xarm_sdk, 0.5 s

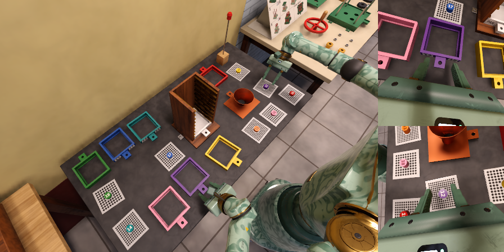R 573 -328 64, -7 57 -82, 99 13 0, 47. L 414 328 58, 64 0 -77, 0 -100 0, 54. Base. Camera 351 477 895, 34 -32 -88, -70 -72 -1
right.set_servo_cartesian([572.7, -327.7, 63.7, -179.8, -35.1, 97.1])
right.set_gripper_position(363)
left.set_servo_cartesian([414.1, 328.1, 58.4, 179.8, -40.0, 0.4])
left.set_gripper_position(416)
base.move(0.0, 0.0, 0.0)

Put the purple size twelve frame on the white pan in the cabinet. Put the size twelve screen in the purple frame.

right.set_servo_cartesian([571.2, -328.3, 28.9, -179.8, -35.0, 96.6])
left.set_servo_cartesian([425.5, 326.3, 24.9, 180.2, -39.5, 1.0])
base.move(0.2, 0.0, 0.0)
